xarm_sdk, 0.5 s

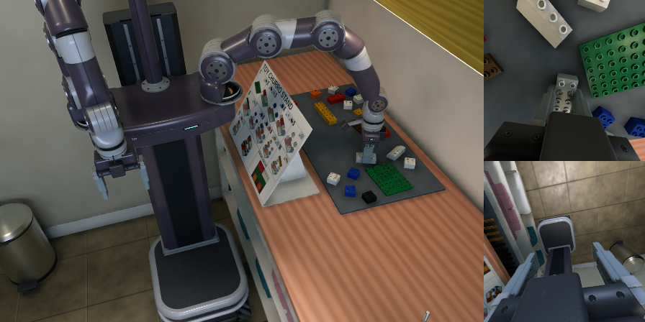R 322 -134 224, 0 0 -100, 0 -100 0, 94. L 223 626 29, 0 0 -100, 90 -44 0, 30. Base. Camera 1152 -14 975, -73 17 -66, 27 96 -6
right.set_servo_cartesian([322.4, -134.4, 223.8, 179.9, 0.1, 0.0])
right.set_gripper_position(850)
left.set_servo_cartesian([222.6, 626.2, 28.8, 179.8, -0.1, 63.7])
left.set_gripper_position(274)
base.move(0.0, 0.0, 0.0)

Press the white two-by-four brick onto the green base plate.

right.set_servo_cartesian([322.3, -134.7, 223.8, 180.0, 0.1, 0.0])
left.set_servo_cartesian([240.3, 624.9, 70.6, 179.8, -0.5, 55.6])
left.set_gripper_position(0)
base.move(0.1, -0.2, 0.0)
